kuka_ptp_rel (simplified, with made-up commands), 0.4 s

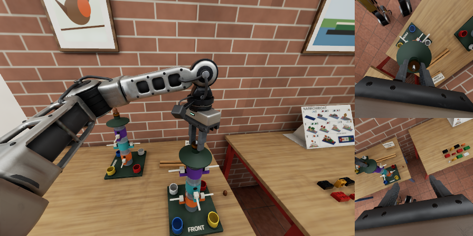R joints 143 74 -88 120 -66 97 33, 341 -267 519, 54 20 -82, 35 -94 0, 79. L joints 103 31 -83 98 -77 102 -144, 426 101 348, 0 0 -100, 55 84 0, 29. Torso joints 395. Base. Camera 124 36 580, 83 36 -43, 40 -92 0

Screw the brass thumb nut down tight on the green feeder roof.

R: PTP_REL {A1 0.08, A2 -0.04, A3 0.05, A4 -0.10, A5 0.07, A6 0.10, A7 -0.02}
L: PTP_REL {A1 0.01, A2 0.01, A3 0.19, A4 0.13, A5 -0.02, A6 0.14, A7 -18.58}
L: GRIP(44.1)
